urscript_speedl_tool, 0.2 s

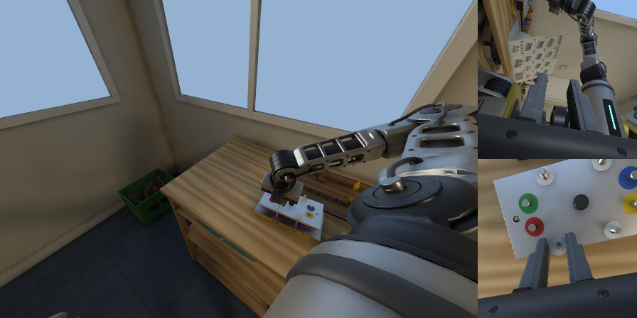R 140 437 357, 15 95 27, 87 0 -50, 20. L -251 324 40, 92 0 40, 0 -100 -1, 25. Base. Camera 1325, 0 59 81, 100 0 0

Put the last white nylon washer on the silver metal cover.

speedl(in_tool([-0.014, 0.000, 0.042, 0.00, 0.00, 0.00]), a=5) # right
rq_move(255) # right
speedl(in_tool([0.000, 0.000, 0.000, 0.00, 0.00, 0.00]), a=5) # left
rq_move(198) # left
set_base([0.000, 0.000, 0.00])
